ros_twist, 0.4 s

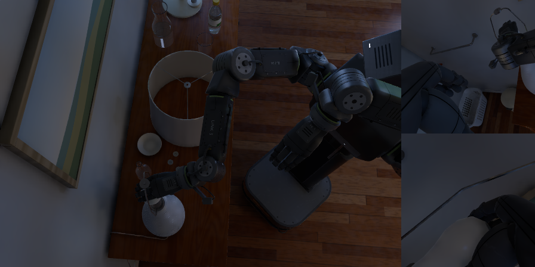R 709 -217 524, 36 -33 -88, 85 -27 45, 69, tips 12 -2 104, 18 80 105, 4 80 106, -11 80 102, -23 79 90. L 409 -45 761, 0 0 -100, -100 0 0, 81, tips 13 10 103, 18 -89 104, 3 -89 105, -11 -90 102, -24 -88 86. Camera 743 23 1554, -24 -27 -93, -76 65 1

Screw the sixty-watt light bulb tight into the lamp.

right_twist: {linear: {x: -0.002, y: -0.006, z: 0.002}, angular: {x: 0.00, y: -0.02, z: 0.68}}
right_gripper: {position: 0.069}
right_thumb: {thumb_x: 0.000, thumb_y: 0.000, thumb_z: 0.000}
right_index: {index_x: 0.000, index_y: 0.000, index_z: 0.000}
right_middle: {middle_x: 0.000, middle_y: 0.000, middle_z: 0.000}
right_ring: {ring_x: 0.000, ring_y: 0.000, ring_z: 0.000}
right_little: {little_x: 0.000, little_y: 0.000, little_z: 0.000}
left_twist: {linear: {x: 0.001, y: -0.001, z: 0.000}, angular: {x: 0.00, y: 0.00, z: 0.00}}
left_gripper: {position: 0.081}
left_thumb: {thumb_x: 0.000, thumb_y: 0.000, thumb_z: 0.000}
left_index: {index_x: 0.000, index_y: 0.000, index_z: 0.000}
left_middle: {middle_x: 0.000, middle_y: 0.000, middle_z: 0.000}
left_ring: {ring_x: 0.000, ring_y: 0.000, ring_z: 0.000}
left_little: {little_x: 0.000, little_y: 0.000, little_z: 0.000}
